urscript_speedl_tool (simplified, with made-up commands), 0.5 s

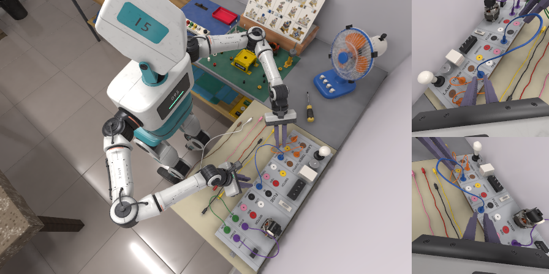R 129 973 202, 61 79 6, 23 -11 -97, 18. L 300 997 388, 13 79 -60, -99 13 -5, 18. Base. Camera 1096, -5 91 40, 100 6 0

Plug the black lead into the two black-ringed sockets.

right: speedl(in_tool([-0.137, -0.004, -0.110, 0.09, -0.81, -0.46]), a=5)
right: rq_move(219)
left: speedl(in_tool([-0.017, 0.038, -0.058, -0.10, -0.79, 0.55]), a=5)
left: rq_move(219)
set_base([0.000, 0.000, 0.000])
